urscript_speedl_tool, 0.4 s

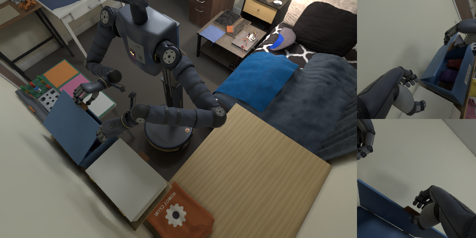R -500 796 474, -59 46 -66, -31 -89 -34, 23, tips 15 28 124, 21 66 125, 4 66 125, -12 66 121, -28 68 109. L -319 771 309, -30 95 -6, 93 31 20, 50, tips 15 -14 124, 21 -79 126, 4 -79 125, -12 -80 121, -27 -82 109. Base. Camera 1310, -3 90 44, 100 3 0

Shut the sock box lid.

speedl(in_tool([0.000, -0.123, 0.010, -0.25, -0.01, -0.01]), a=5) # right
rq_move(198) # right
set_thumb([0.002, 0.003, 0.001]) # right
set_index([0.000, 0.000, 0.000]) # right
set_middle([0.000, 0.000, 0.000]) # right
set_ring([0.000, 0.000, 0.000]) # right
set_little([0.000, 0.000, 0.000]) # right
speedl(in_tool([0.000, 0.000, 0.000, 0.00, 0.00, 0.00]), a=5) # left
rq_move(122) # left
set_thumb([0.000, 0.000, 0.000]) # left
set_index([0.000, 0.000, 0.000]) # left
set_middle([0.000, 0.000, 0.000]) # left
set_ring([0.000, 0.000, 0.000]) # left
set_little([0.000, 0.000, 0.000]) # left
set_base([0.000, 0.000, 0.000])
